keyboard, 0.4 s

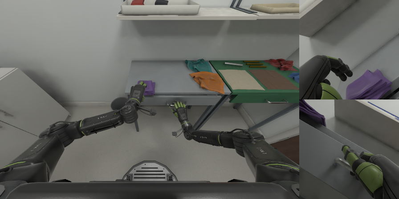R 183 630 450, -29 41 87, -12 -91 39, 0, tips 64 96 80, 23 82 105, 4 84 111, -13 79 105, -31 69 91. L -39 449 433, 11 74 66, -13 67 -73, 65, tips 15 -7 124, 24 -87 125, 7 -87 125, -10 -40 66, -21 -39 59. Base. Head 0 50. Camera 1281, 0 77 64, 100 0 0

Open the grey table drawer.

R> s22 index 1 -1 0
